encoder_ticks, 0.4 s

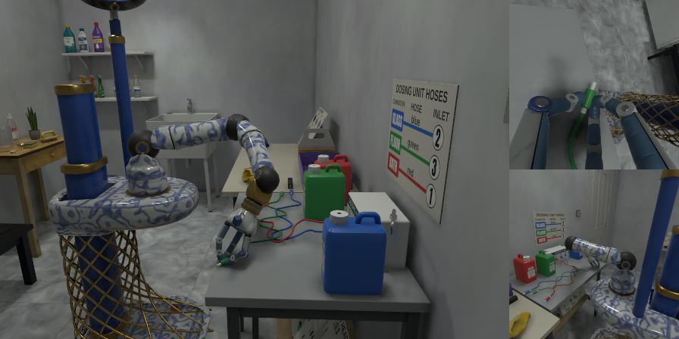R joints -14 79 -70 94 41 62 163, 381 -322 16, -48 -33 -81, -71 69 13, 6, tips 0 -23 144, 5 1 146, -4 2 146. Torso joints 474. Base. Camera 531 -1224 529, -6 96 -27, 100 6 -2
1885,2946,1251,3117,2518,2749,3898,6,0,-23,144,5,1,146,-4,2,146,474,0,0,2048

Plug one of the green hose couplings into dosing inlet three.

1883,2914,1244,3127,2505,2751,3862,44,0,7,127,-35,-20,101,35,-21,100,474,0,0,2048
